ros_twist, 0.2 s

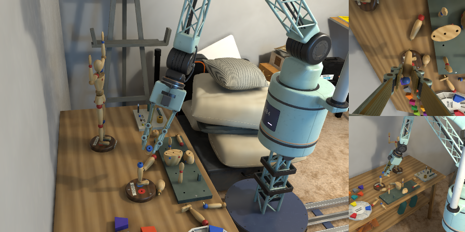R 772 178 183, 37 25 -90, -88 42 -24, 26. Camera 1000 1129 889, -27 -82 -50, -96 28 7

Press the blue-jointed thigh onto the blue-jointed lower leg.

twist: {linear: {x: 0.036, y: 0.022, z: 0.078}, angular: {x: 0.66, y: -0.27, z: -0.11}}
gripper: {position: 0.000}
